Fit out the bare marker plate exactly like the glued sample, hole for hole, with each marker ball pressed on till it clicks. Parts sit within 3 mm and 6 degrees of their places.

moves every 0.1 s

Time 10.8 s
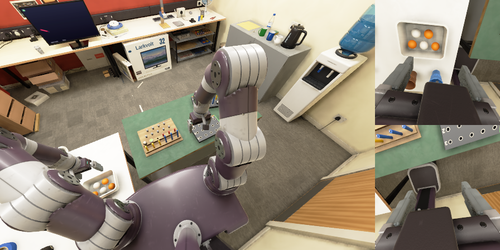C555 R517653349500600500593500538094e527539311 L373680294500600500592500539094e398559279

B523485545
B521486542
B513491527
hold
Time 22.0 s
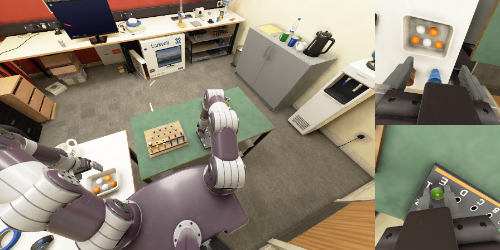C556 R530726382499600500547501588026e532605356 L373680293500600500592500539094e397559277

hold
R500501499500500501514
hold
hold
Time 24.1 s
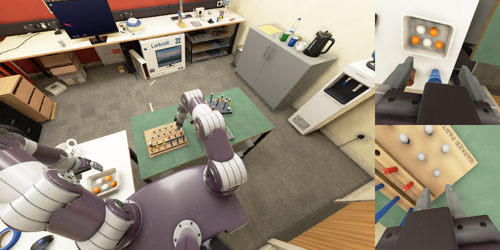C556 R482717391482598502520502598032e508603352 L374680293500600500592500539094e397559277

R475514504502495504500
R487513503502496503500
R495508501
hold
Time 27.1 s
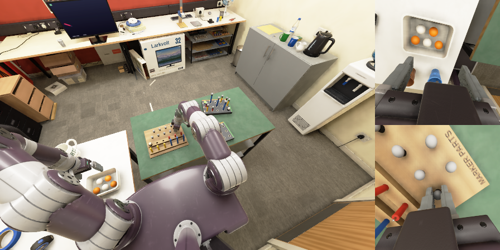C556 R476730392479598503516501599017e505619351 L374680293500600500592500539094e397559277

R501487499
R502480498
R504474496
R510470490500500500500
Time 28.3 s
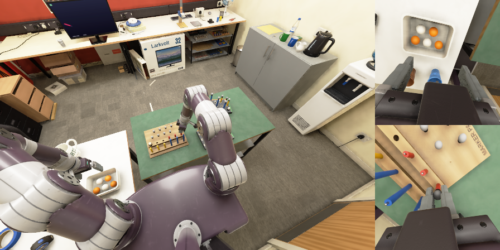C556 R488713379479598504516500599017e511594349 L373680293500600500592500539094e397559277

R501501499
R502504499
R502506499
R501506499500500500500
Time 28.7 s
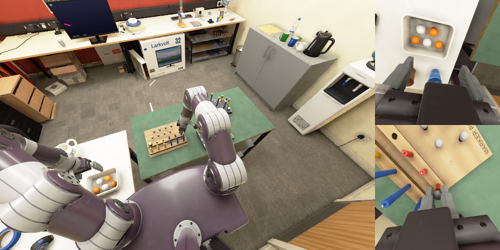C556 R488715379479598503516500599017e511596349 L373680293500600500592500539094e397559277

R501507499
R501507499
R501505499
R501504498
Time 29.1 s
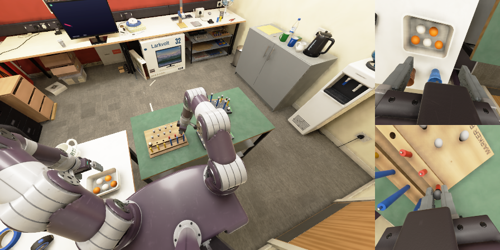C555 R488716380478598504516500599017e511598350 L373680293500600500592500539094e397559277

hold
hold
R501498499
R501490499
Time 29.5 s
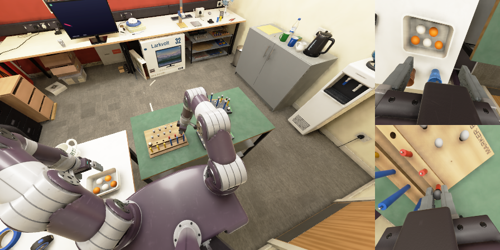C556 R488716379479598503516500599017e511598349 L373680293500600500592500539094e397559277

R502478499
R506471497
R523478494
R540488491
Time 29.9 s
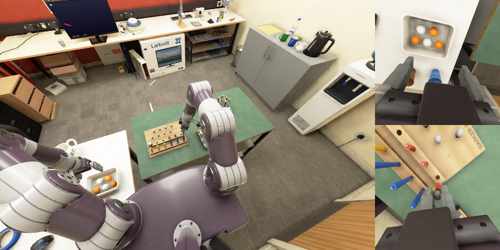C556 R495706378478598504516500599017e515588348 L374680293500600500592500539094e398559277

R549495489
R551499489
R551501489
R550502488
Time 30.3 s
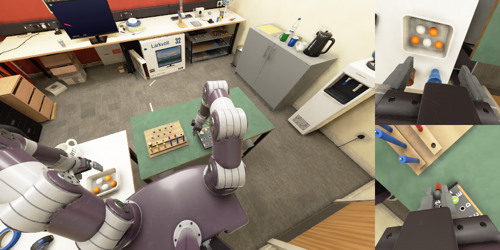C556 R516706374478597504516500599017e529586346 L373680293500600500592500539094e397559277

R547503488
R543505489
R533506492
R522507494e515505504 Le501500501
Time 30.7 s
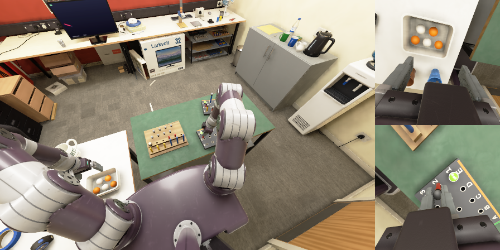C556 R532708370478597504516500599017e541587344 L373680293500600500592500539094e397559277

R511504497e507503505
hold
hold
hold
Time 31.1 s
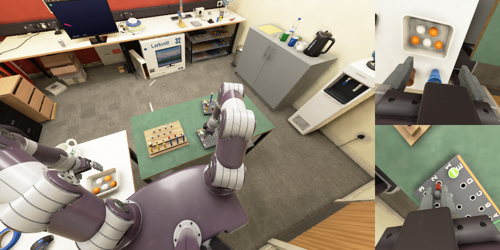C556 R534709370479598504516500599017e544588345 L373680293500600500592500539094e397559277

hold
hold
R501502500
R501505501500500499500
R500507500
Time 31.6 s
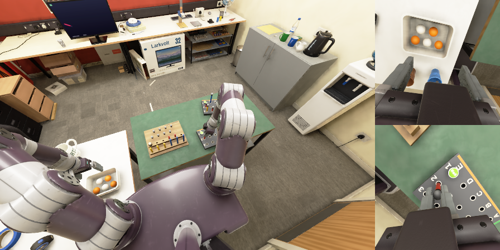C556 R534710370479598503516500599017e543589345 L373680293500600500592500539094e397559277

R500508499
R500509499
R501510499
R501509499
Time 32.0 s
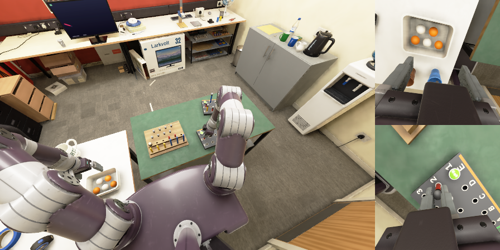C556 R534715370479598503516500599017e543593346 L373680293500600500592500539094e397559277

R500507499
hold
hold
hold
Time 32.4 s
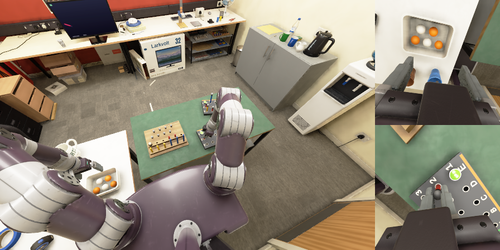C556 R534716370480598504516500599017e543595346 L373680293500600500592500539094e397559277

R501501499500500500515
hold
R500500499
hold
hold
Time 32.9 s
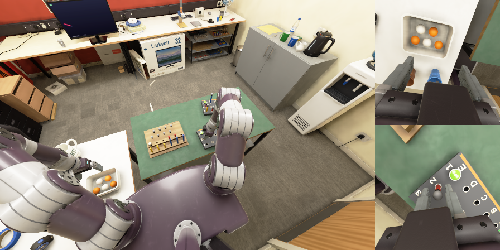C556 R534717370480598504516500599032e543595346 L373680293500600500592500539094e397559277

hold
hold
R501493500
R499486500
R491483502
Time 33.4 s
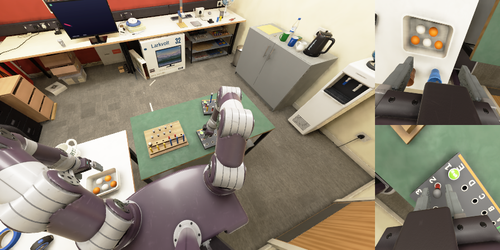C556 R534714370480598504516500599032e543592346 L373680293500600500592500539094e397559277

R482483506
R469489511
R457496516
R452501517500500501500
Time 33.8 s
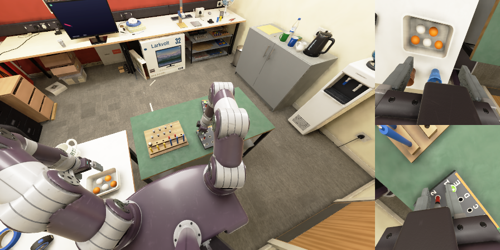C556 R520709375480598503516500599032e533589348 L373680293500600500592500539094e397559277

R451502517
R451502515
R451502513
R450502510
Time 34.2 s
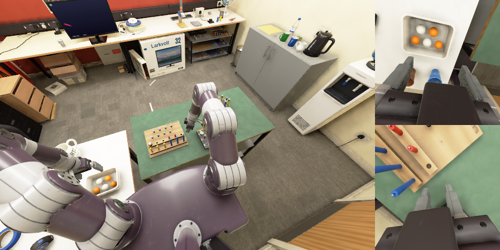C556 R499711382480598503516500599032e518592350 L373680293500600500592500539094e398559277

R449502508
R449502504
R449503501
R449503497
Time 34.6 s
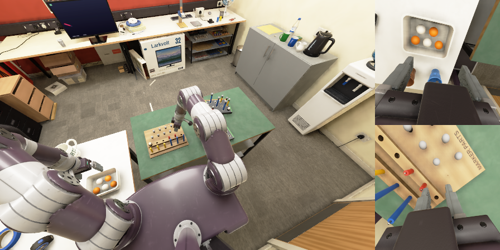C556 R479712384480598503516500599032e504597349 L373680293500600500592500539094e398559277

R449503494500500502500
R449504492
R451506492
R455509492
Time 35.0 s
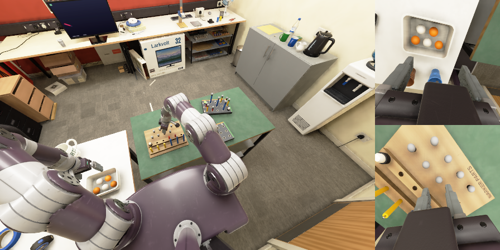C556 R454714381479598503516501599032e491604344 L374680293500600500592500539094e398559277

R461513493
R474516495
R486516497
R495509499
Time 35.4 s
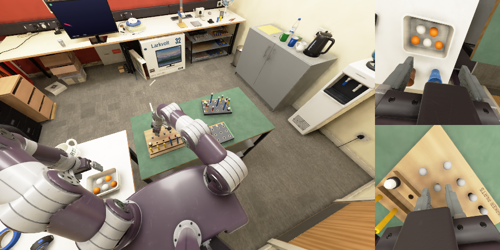C556 R442721379479598503516501599032e485614340 L374680293500600500592500539094e398559277

hold
R502500500
hold
R501501499
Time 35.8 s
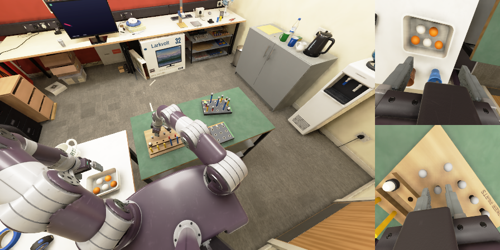C556 R441722379478598503516501599032e485616340 L374680293500600500592500539094e398559277

R501510498
R502519498
R502517499
R502511499
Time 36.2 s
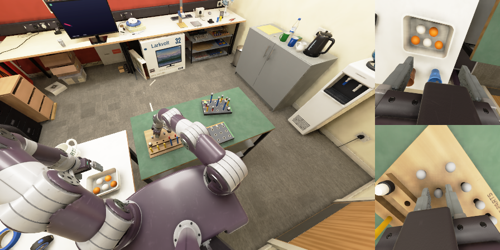C556 R442728378479598502516501599032e485622340 L374680293500600500592500539094e398559277

R501505499
R501502499
hold
hold
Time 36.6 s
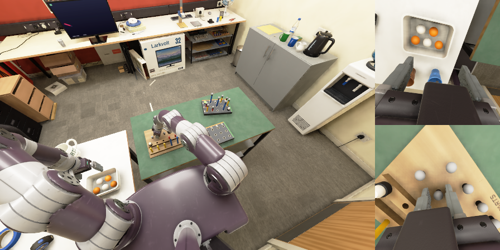C556 R441730378478598503516501599032e485624340 L374680293500600500592500539094e398559277

R502499500500500500468
hold
hold
hold
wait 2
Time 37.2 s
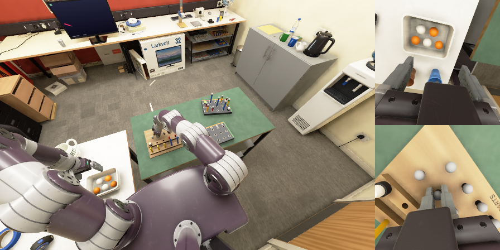C556 R442730378479598503516501599017e485624340 L374680293500600500592500539094e398559277

R501492499
R501485498500498501500
R501477495500496500500
R502472491500494500500
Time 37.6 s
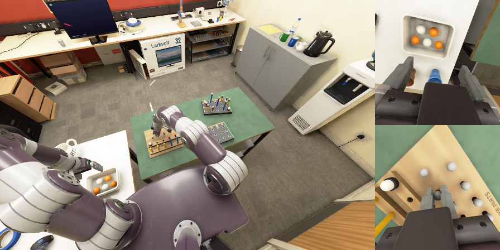C556 R442723377478597503512500599017e485617340 L374680293500600500592500539094e398559277

R504468480500491500500
R506467469499489500500
R507470461499488499500
R508476457499488499500
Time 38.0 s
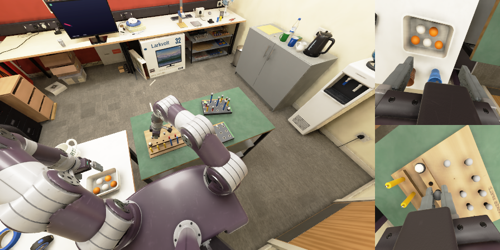C556 R444710364478597500496499600017e484598336 L374680293500600500592500539094e398559277

R508481457498489500500
R508486460498490500500
R507492469499491500500
R505498478499494500500e496493494 Le500501500
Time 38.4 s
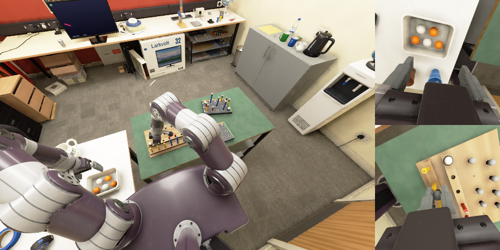C556 R447705349478597496482500598017e483588330 L374680293500600500592500539094e398559277

R503500488
R501500496500499500500
hold
hold
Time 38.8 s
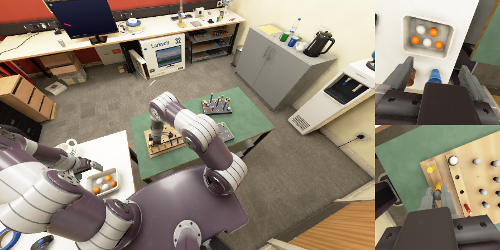C556 R447705347478597495480501598017e482587329 L374680293500600500592500539094e398559277

R503502499
R504505499
R503506499
R502506500500500500500
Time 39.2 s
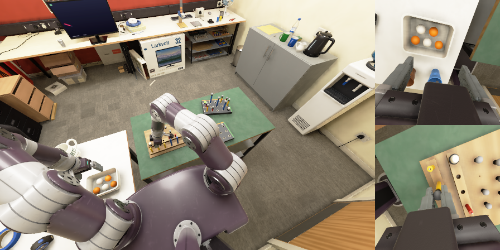C556 R448708347478597495480501598017e482589329 L374680293500600500592500539094e398559277

R501507500
R501507499
R502505498
hold
